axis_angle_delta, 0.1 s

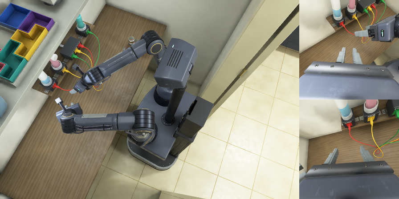R 488 157 343, 58 25 -77, 10 -97 -24, 70. L 427 275 396, 54 -38 -75, -57 -82 0, 22. Base. Camera -83 429 1526, 15 -32 -94, -88 -48 3

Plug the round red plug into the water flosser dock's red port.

done
